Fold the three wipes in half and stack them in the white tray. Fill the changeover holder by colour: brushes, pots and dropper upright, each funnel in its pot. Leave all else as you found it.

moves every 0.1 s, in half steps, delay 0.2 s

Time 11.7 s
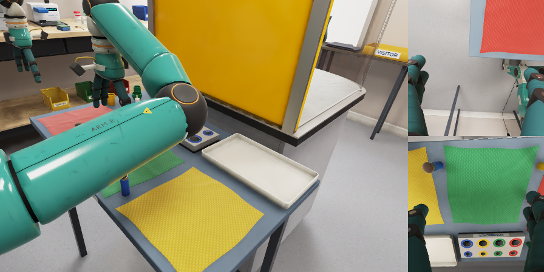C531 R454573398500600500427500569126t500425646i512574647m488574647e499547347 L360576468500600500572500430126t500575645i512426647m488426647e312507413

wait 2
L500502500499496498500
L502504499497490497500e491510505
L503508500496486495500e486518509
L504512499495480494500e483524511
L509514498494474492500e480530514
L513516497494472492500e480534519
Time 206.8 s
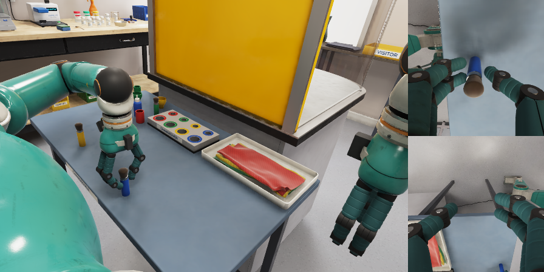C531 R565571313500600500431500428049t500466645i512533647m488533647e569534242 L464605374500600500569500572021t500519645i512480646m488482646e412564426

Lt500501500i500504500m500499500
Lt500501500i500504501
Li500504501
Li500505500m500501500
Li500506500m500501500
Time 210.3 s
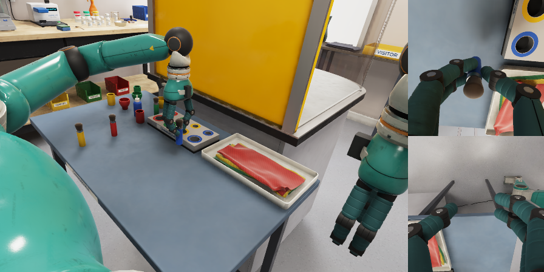C531 R565571313500600500431500428049t500466645i512533647m488533647e569534242 L494590416502600495569502572008t500515645i512494646m488484646e421554425

L553508579
L552512574
L549512568
L541512555
L532512541i500501499
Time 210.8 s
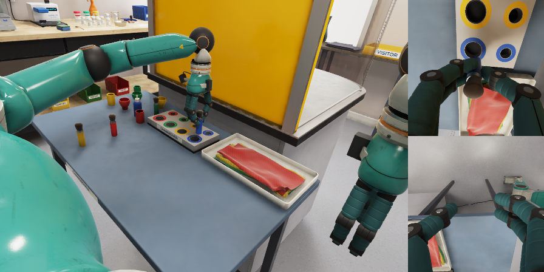C531 R565571313500600500431500428049t500466645i512533647m488533647e569534242 L510592438502600495569502572008t500515645i512494646m488484646e439551421

L523512528
L517512517503500500500
L511512509t500496499i500501500m500506498
L507514505
L503510503
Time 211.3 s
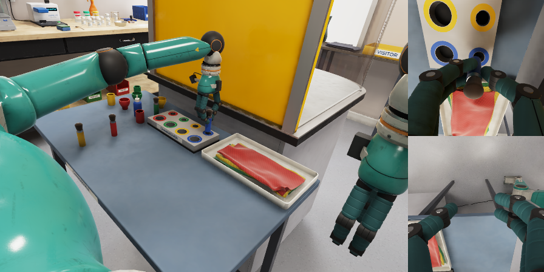C531 R565571313500600500431500428049t500466645i512533647m488533647e569534242 L515595445502600495569502572008t500515645i512494646m488484646e447551417

L501502502502500499500t500495498
hold
L500500500
hold
L500500503
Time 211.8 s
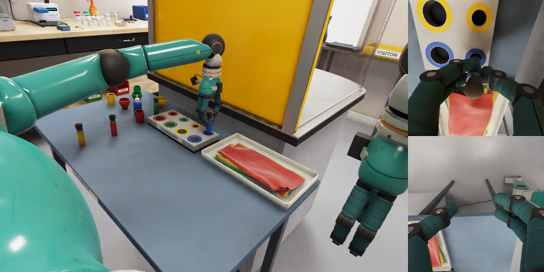C531 R565571313500600500431500428049t500466645i512533647m488533647e569534242 L516596446503600496569501572008t500515645i512494646m488484646e448552416

L498500504
hold
hold
L500504500
L500506500
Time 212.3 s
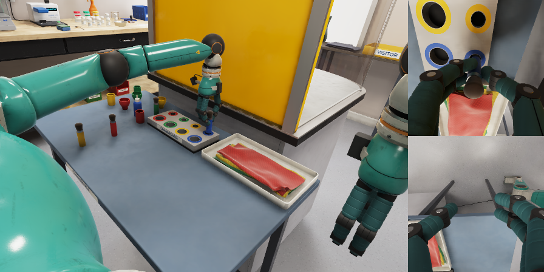C531 R565571313500600500431500428049t500466645i512533647m488533647e569534241 L516596446503600496569501572008t500515645i512494646m488484646e448552416

L500506500
L500506500
L499510498
L499510498
L500510500t500495498m500507497
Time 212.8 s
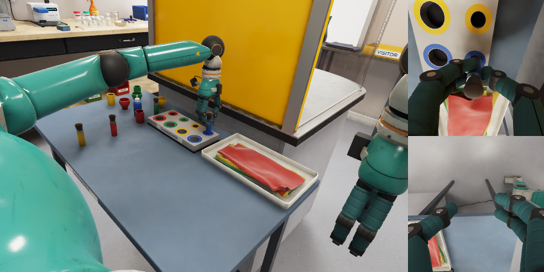C531 R565571313500600500431500428049t500466645i512533647m488533647e569534242 L516598446503600497569500572008t500514645i512494646m488484646e448553417

Lt500496499
hold
hold
L500502500t500495498i500500499m500506498
L500508500
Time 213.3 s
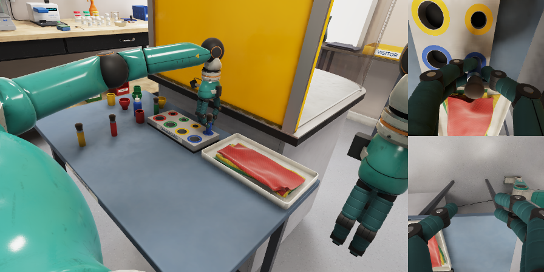C531 R565571313500600500431500428049t500466645i512533647m488533647e569534241 L516599446503600496569501572009t500515646i512494646m488485646e447553417

L500510500
L500508500
L500508500
L500508500
hold
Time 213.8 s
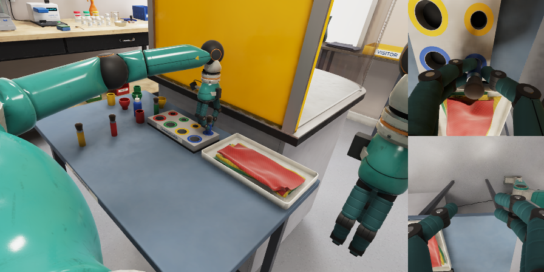C531 R565571313500600500431500428049t500466645i512533647m488533647e569534241 L516601446503600496569500572009t500515645i512493646m488484646e447555417

L499502498
hold
L500500500
Lt500496498i500501500m500505498
Lt500499500i500501500m500502500
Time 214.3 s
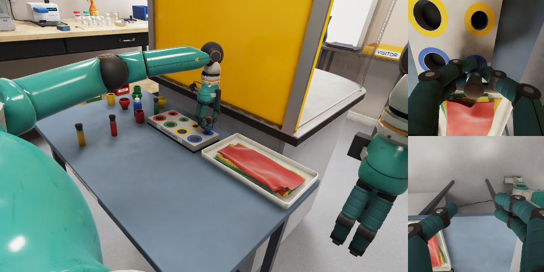C531 R565571313500600500431500428049t500466645i512533647m488533647e569534242 L516602446503600496569500572009t500515645i512493646m488484646e447555417

Lt500501500i500499500m500499500
Lt500502500i500497500m500498500
Lt500503500i500496500m500497500
Lt500505500i500495500m500496500
Lt500510500i500483500m500490500
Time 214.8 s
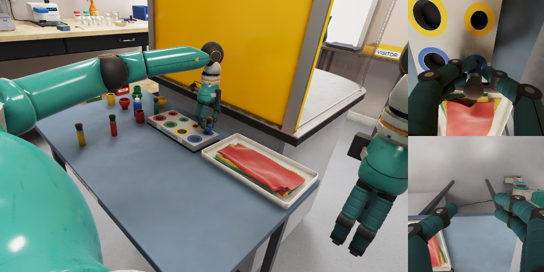C531 R565571313500600500431500428049t500466645i512533647m488533647e569534242 L516602446503600496569501572013t500517645i512491646m488482647e447555417

Li500484501m500493500
Lm500496500
hold
hold
hold
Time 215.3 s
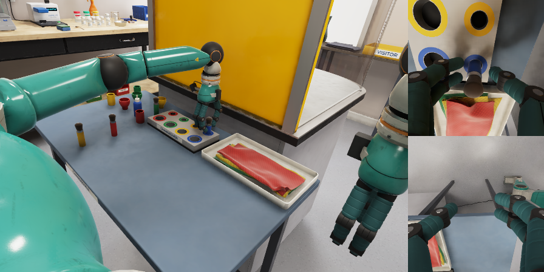C531 R565571313500600500431500428049t500466645i512533647m488533647e569534241 L516602446503600496569501572035t500527645i512475647m488474647e447555417

L500484500
L500470500
L500462500
L500462500t500501500i500499500m500499500
L499462498501500502500
L496460498503500503500t500501500
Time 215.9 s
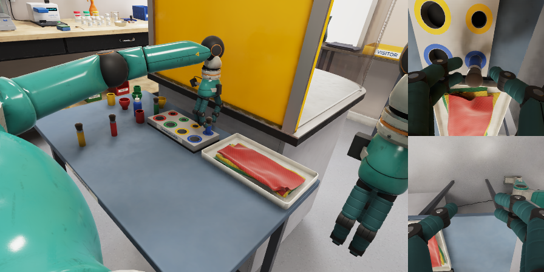C531 R565571313500600500431500428049t500466645i512533647m488533647e569534242 L516597446503600496569500572035t500527645i512474647m488474647e448552417

L490464498505500503500i500499500
L486472496505500503500
R500500500 L479484494
L474494493501500502500
L464498491
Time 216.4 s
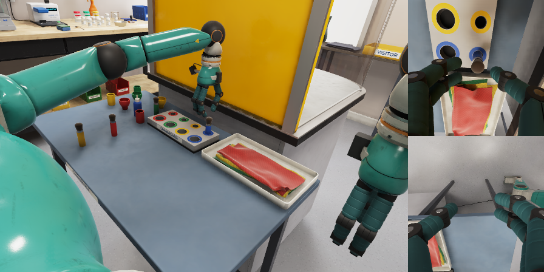C531 R565571313500600500431500428049t500466645i512533647m488533647e569534242 L514587445501600500569500573037t500528645i512473647m488473647e447547416

L453498490
L443496488
L435498484
L426498483
L421498483
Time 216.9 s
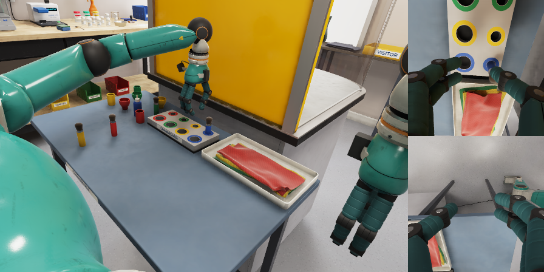C531 R565571313500600500431500428049t500466645i512533647m488533647e569534241 L502586443500600501569499573037t500528645i512473647m488473647e433548422

L416498481
L414496481
L411498481
L411498481
L411498481
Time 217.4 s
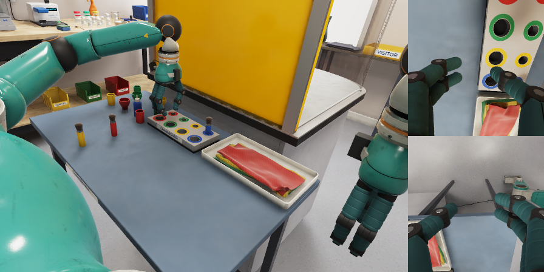C531 R565571313500600500431500428049t500466645i512533647m488533647e569534241 L480586438500600501569499572037t500528645i512473647m488473647e409548425

L411498481
L414498481
L416498484
L422500485
L428500485
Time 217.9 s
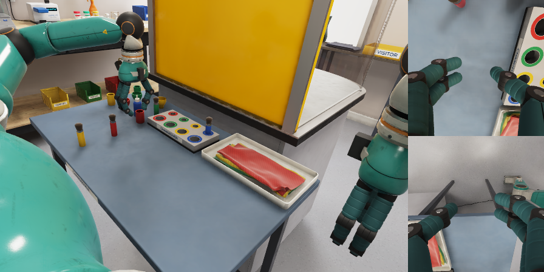C531 R565571313500600500431500428049t500466645i512533647m488533647e569534241 L456586433500600501569499573037t500528645i512473647m488473647e384544421

L432502487
L434504487
L437508487
L439512489
L440516490e454478448
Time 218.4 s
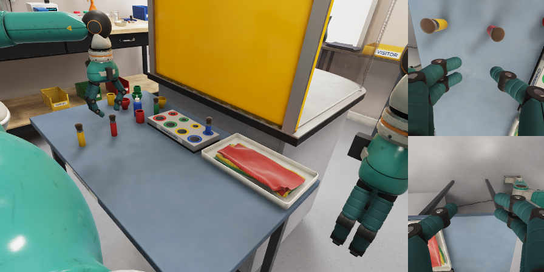C531 R565571313500600500431500428049t500466645i512533647m488533647e569534241 L434586429500600500569500573037t500528645i512473647m488473647e362534406

L441518489
L443520491
L445518491501500502500
L466512494
hold
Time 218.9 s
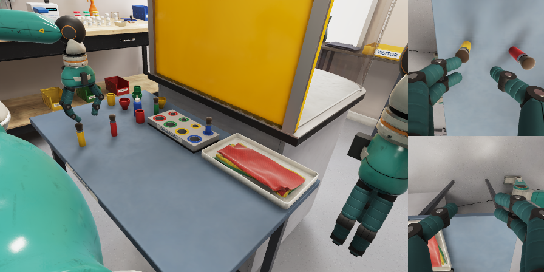C531 R565571313500600500431500428049t500466645i512533647m488533647e569535242 L418591426500600500569500573037t500528645i512473647m488473647e351528391

hold
hold
L500506497
L501514494t500499500i500501500m500501500
L502518496
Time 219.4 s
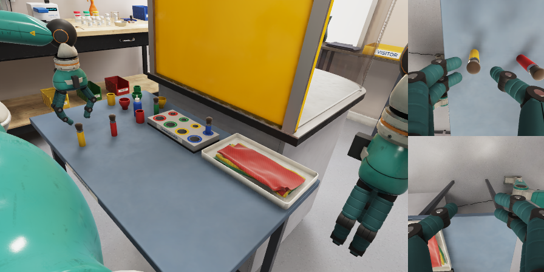C531 R565571313500600500431500428049t500466645i512533647m488533647e569535242 L416593425500600500569500573037t500528645i512473647m488473647e350527390

L502520496t500499500
L500522497t500497499i500503499m500503499
L500524500t500497500i500503500m500503500
L500526500i500502500m500502500
L500528500i500502500m500502500
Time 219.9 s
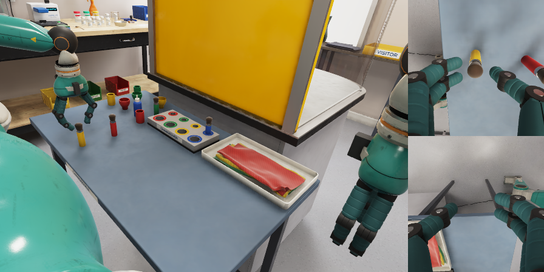C531 R565571313500600500431500428049t500466645i512533647m488533647e569535242 L416597424500600500569500573035t500527645i512474647m488475647e351527391

L500528500t500498500i500502500
L500528500t500495499i500505499m500504499
L500518500t500499500i500501500m500501500
hold
hold
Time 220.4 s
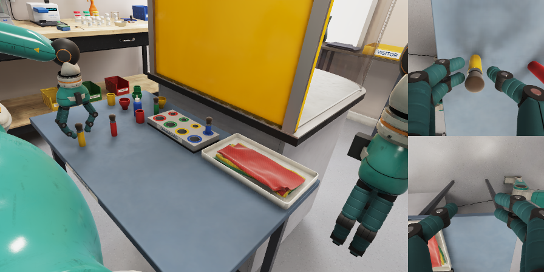C531 R565571313500600500431500428049t500466645i512533647m488533647e569535242 L416605424500600500569500573026t500522645i512479646m488479646e352528392

hold
Lt500496500i500505500m500504500
hold
Lt500496500m500504500
Lt500496500i500505500m500504500
Lt500496500i500505500m500504500
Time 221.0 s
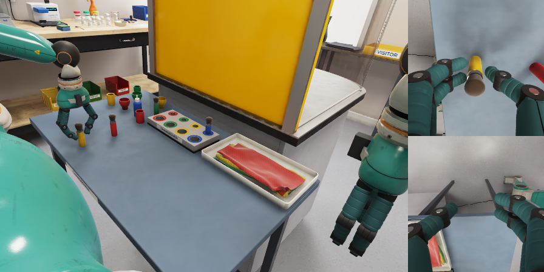C531 R565571313500600500431500428049t500466645i512533647m488533647e569535242 L416606424500600500569500573020t500519645i512482646m488481646e352528392

Lt500496500m500504500
Lt500496500i500505500m500504500
Lt500501500i500505500m500499500
Li500502500m500499500
Lt500496499i500501499m500503499
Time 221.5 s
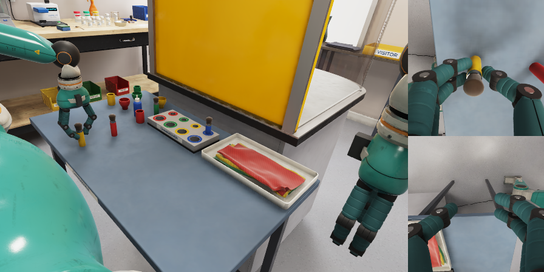C531 R565571313500600500431500428049t500466645i512533647m488533647e569535242 L416605424500600500569500573012t500516646i512488647m488485647e352528392

Lt500492497i500502498m500505498
Lt500494498i500501499m500504499
Li500502499
Li500503499m500504499
Lt500495499i500504499m500505499
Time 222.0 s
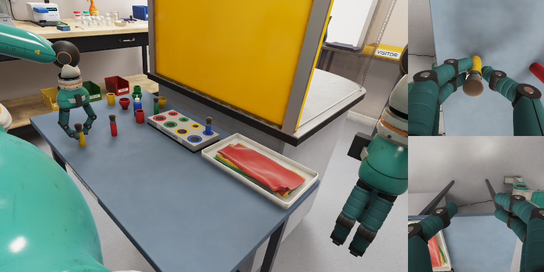C531 R565571313500600500431500428049t500466645i512533647m488533647e569535242 L416605424500600500569500573011t500515645i512488646m488485646e352528392

hold
Lt500495498m500505498
L500492500t500494498
L502476499m500505498
L504466499
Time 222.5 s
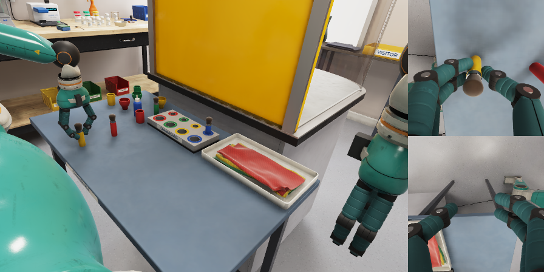C531 R565571313500600500431500428049t500466645i512533647m488533647e569535242 L416605424500600500569500573011t500515646i512488646m488485647e352528392

L504466499
L511470501i500504498m500506498
L524470501
L538472502497500500500
L555474503t500493497
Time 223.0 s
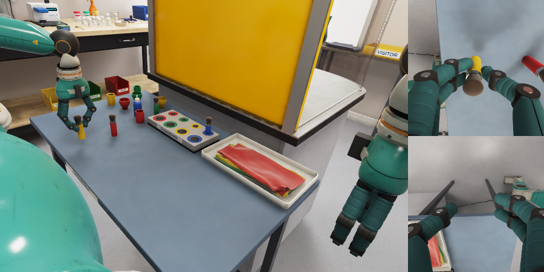C531 R565571313500600500431500428049t500466645i512533647m488533647e569535242 L417598424500600500569500573011t500515645i512488646m488485647e352527392

L570476506498500501500
L577480508498500501500
L580484511
L577488514498500501500
L571494516e569530552
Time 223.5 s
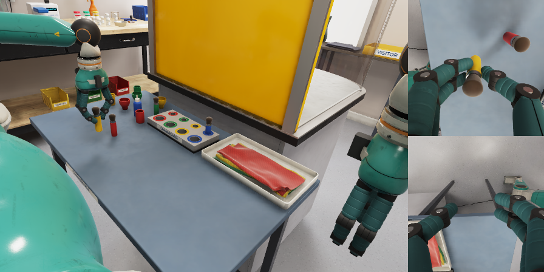C531 R565571313500600500431500428049t500466645i512533647m488533647e569535242 L435590426499600499569502572010t500514645i512488646m488485647e366537409

L568498522i500505499m500507498e566524541
L567500524e566522536
L570504528499500498500
L574504532i500505498
L575504534
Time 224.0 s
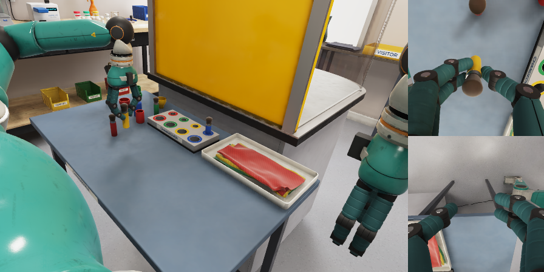C531 R565571313500600500431500428049t500466645i512533647m488533647e569534242 L454589431499600498569503572010t500514645i512488647m488485647e385544421

L576504535
L575504536
L573504538
L573504538
L570506538
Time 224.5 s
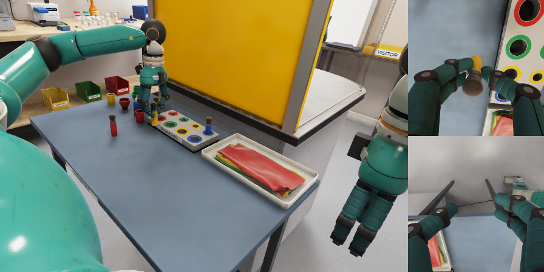C531 R565571313500600500431500428049t500466645i512533647m488533647e569534242 L473589440499600497569503572010t500514645i512489646m488485647e403549425

L566504536
L559504534503500500500
L554506530
L546506527
L541508523
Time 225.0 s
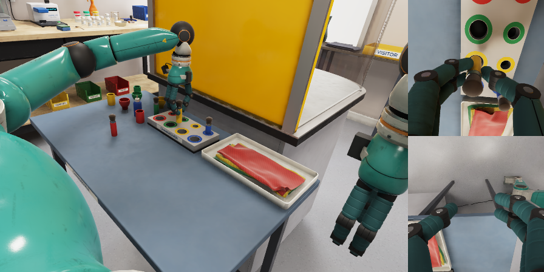C531 R565571313500600500431500428049t500466645i512533647m488533647e569534242 L492590449498600497569503572010t500514645i512489646m488485647e426551424

L532510520
L527512517
L522516513
L516520510
L511516507
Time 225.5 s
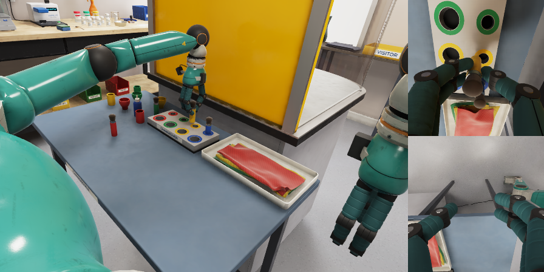C531 R565571313500600500431500428049t500466645i512533647m488533647e569534242 L502593455499600498569503572010t500514645i512489646m488485647e440550420

hold
hold
hold
L501500502
L504502502
L503504500
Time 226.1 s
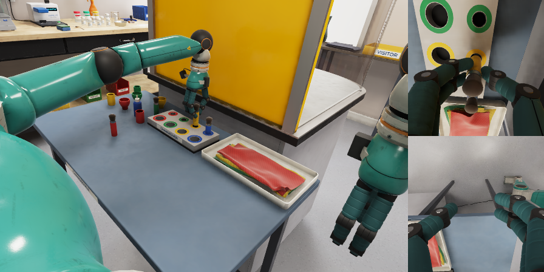C531 R565571313500600500431500428049t500466645i512533647m488533647e569534241 L505596457499600498569502572010t500514645i512489646m488485647e444551418

L500504500
L500506500
L500508500
L500510500
L500510500
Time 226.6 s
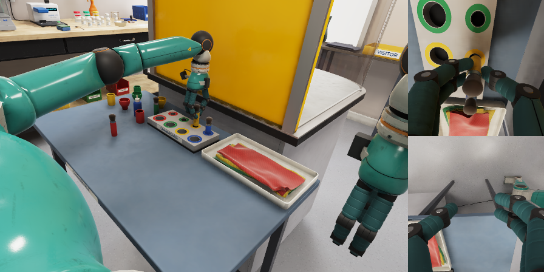C531 R565571313500600500431500428049t500466645i512533647m488533647e569534241 L505597457499600498569502572010t500514645i512489646m488485647e444552418

L500512500
L500518500
L500524500
L501524502
L500508500
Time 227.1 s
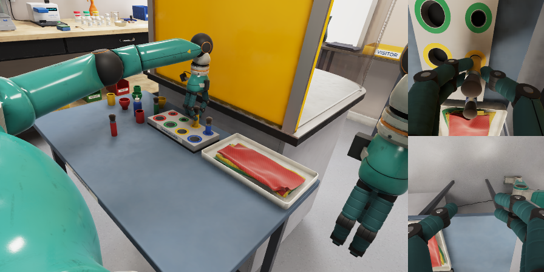C531 R565571313500600500431500428049t500466645i512533647m488533647e569534241 L505600457499600498569502572010t500514645i512488646m488485647e444554419

L499502498
hold
hold
Lt500496499i500503499m500506498
Lt500499500i500501500m500502500
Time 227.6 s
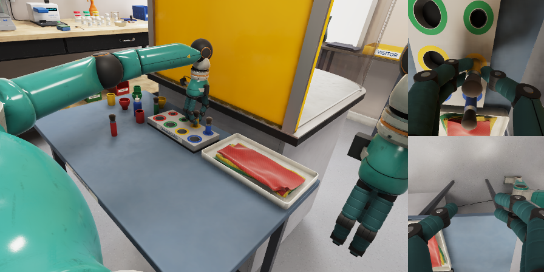C531 R565571313500600500431500428049t500466645i512533647m488533647e569534241 L505602457499600498569502572010t500514645i512488646m488485647e443555419

Lt500501500i500499500m500499500
Lt500502500i500498500m500498500
Lt500503500i500496500m500496500
Lt500504500i500495500m500495500
Lt500510500i500488500m500490500
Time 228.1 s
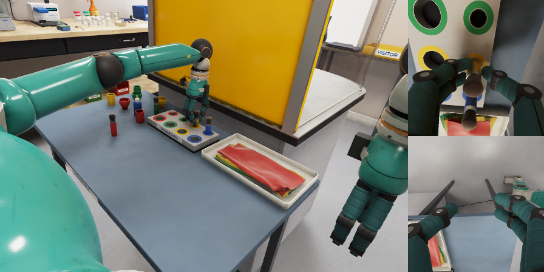C531 R565571313500600500431500428049t500466645i512533647m488533647e569534241 L505602457499600498569502572014t500516645i512487646m488483647e443555419

Lm500493500
hold
hold
Lt500501500
Li500499500
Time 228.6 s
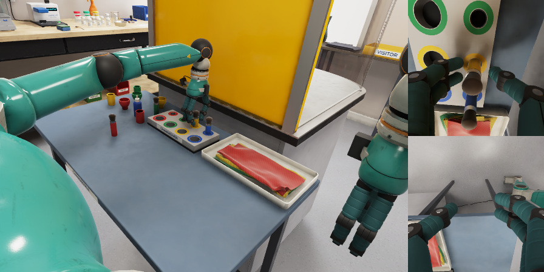C531 R565571313500600500431500428049t500466645i512533647m488533647e569534241 L505602457499600498569502572035t500527646i512474647m488474647e443555419

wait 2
L500484500
L501468502
L501462502
L500464500t500501500
L496464501500498500500
L494462502502496499500t500501500i500499500m500499499
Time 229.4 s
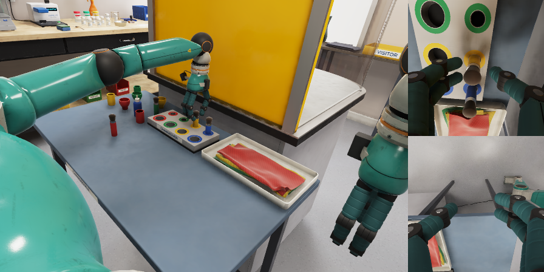C531 R565571313500600500431500428049t500466645i512533647m488533647e569534241 L505596457499600498569502572035t500527646i512474647m488474647e444552418

L490466506504496499500
L483474511504494499500
L471486519502490499500m500499500
L461496525500486500500
L447500536500482500500
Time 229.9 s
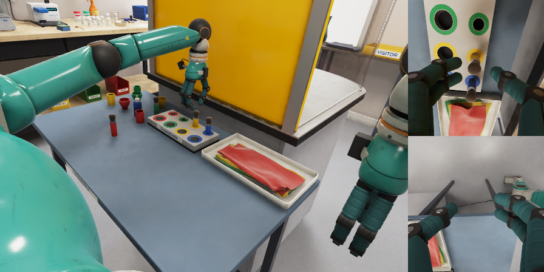C531 R565571313500600500431500428049t500466645i512533647m488533647e569534241 L503587459500600500566500575037t500528646i512473647m488473646e442547419

L435500547500482500500
L427500553500484500500
L423500557500484500500
L426500554500482500500
L430502551500482500500
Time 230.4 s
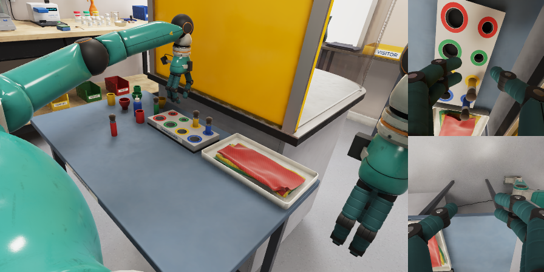C531 R565571313500600500431500428049t500466645i512533647m488533647e569534241 L486587471500600500553500585037t500528646i512473647m488473646e431547423

L442504543501488502500
L448508538501492502500
L456514534500494500500
L459518532500494500500
L475514521501496502500
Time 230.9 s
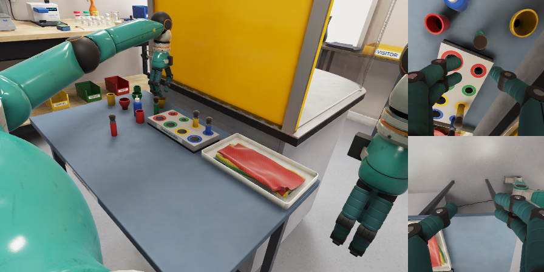C531 R565571313500600500431500428049t500466645i512533647m488533647e569534241 L469588483500600500542500591037t500528646i512473647m488473646e428547423

hold
hold
hold
L499508498
L497516497t500499500
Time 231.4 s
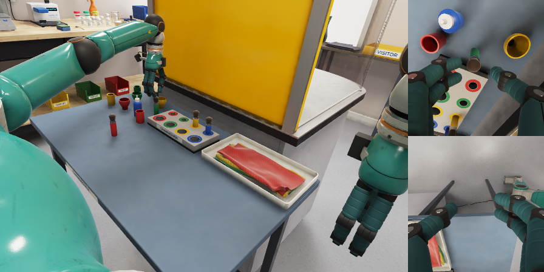C531 R565571313500600500431500428049t500466645i512533647m488533647e569534241 L465590487500600500540500592037t500528646i512473647m488473646e428547423

L497520497i500501500m500501500
L499520498t500498500i500502500m500502500
L500522500t500497499i500503499
L500524500t500498500i500503500m500503500
L500526500t500497500m500501500
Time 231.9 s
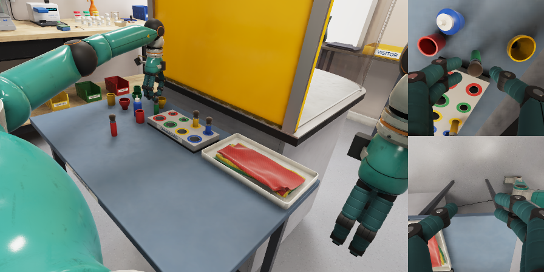C531 R565571313500600500431500428049t500466645i512533647m488533647e569534241 L464594487500600500540500592036t500527646i512474647m488474646e425550424

L500528500t500495499i500503499m500503499
L500528500t500499500i500501500m500501500
L500526500t500497499i500503499m500503499
L498516501t500500501i500499500m500499500
L500506500t500497499i500502500m500502500
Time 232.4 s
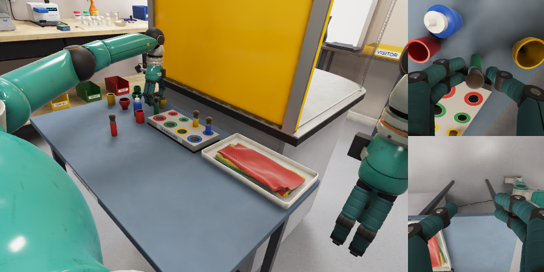C531 R565571313500600500431500428049t500466645i512533647m488533647e569534241 L464603487500600500540500592028t500522645i512478646m488477646e423554425

Lt500494498i500504499m500504499
Lt500502501i500500501m500501501
Lt500499501i500502501m500502501
Lt500498501i500503501m500503501
Lm500504500
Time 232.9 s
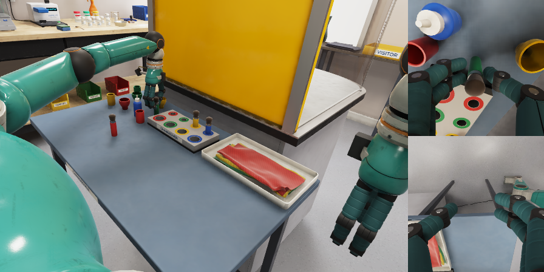C531 R565571313500600500431500428049t500466645i512533647m488533647e569534241 L464604487500600500540500592024t500520645i512479646m488479646e423554425

Lt500496500i500505500m500505500
Lt500496500i500505500m500505500
Lt500496500i500505500m500505500
Lt500501500i500505500m500499500
Li500505500m500499500
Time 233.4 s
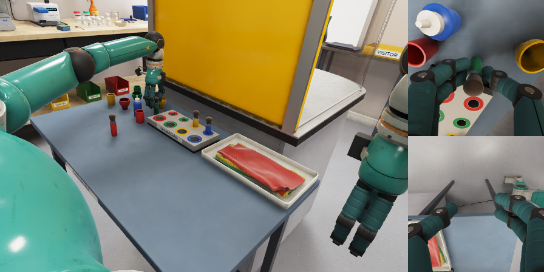C531 R565571313500600500431500428049t500466645i512533647m488533647e569534241 L464604487500600500540500592013t500515645i512486647m488484647e423554425

Li500505500
Li500505500
Li500506500
Lt500498499i500501499m500503499
Lt500495498i500502498m500505498
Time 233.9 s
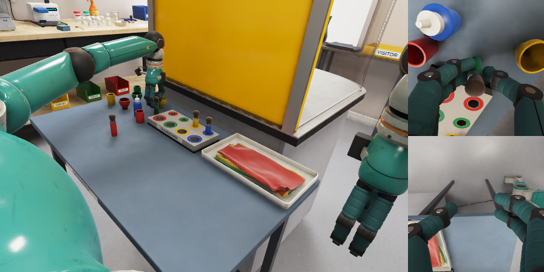C531 R565571313500600500431500428049t500466645i512533647m488533647e569534241 L464604487500600500540500592013t500517645i512492647m488483647e423554425

Lt500496499m500504499
hold
Lt500496499i500502499m500504499
hold
Lm500505498
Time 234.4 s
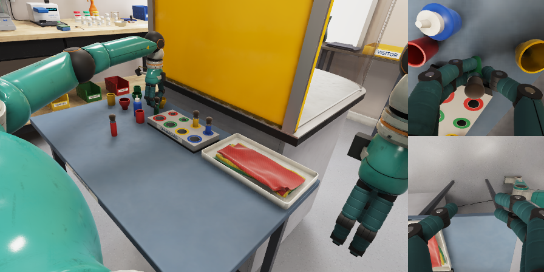C531 R565571313500600500431500428049t500466645i512533647m488533647e569534241 L464604487500600500540500592009t500515645i512494645m488484647e423554425

Lt500496498m500506498
L500498500
L500488500t500495498
L500476500
L500472500
L500472500
